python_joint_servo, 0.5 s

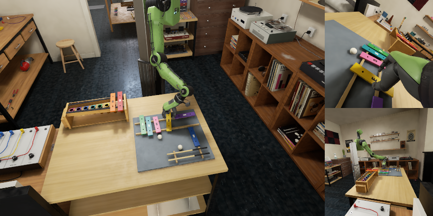R joints 16 30 54 -100 131, 349 -513 63, -2 -3 -100, -84 -55 3, 23, tips 15 20 125, 15 74 125, 7 44 74, -10 40 66. Torso joints 883. Base. Camera 801 -1304 981, -39 62 -68, 86 51 -3
arm.servo_j([0.284, 0.530, 0.946, -1.740, 2.279])
arm.gripper.move(0.023)
arm.move_thumb(0.015, 0.020, 0.125)
arm.move_index(0.015, 0.074, 0.125)
arm.move_middle(0.007, 0.044, 0.074)
arm.move_ring(-0.010, 0.040, 0.066)
torso.move(0.883)
base.move(0.000, 0.000, 0.000)

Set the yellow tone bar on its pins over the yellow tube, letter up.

arm.servo_j([0.300, 0.522, 0.885, -1.721, 2.314])
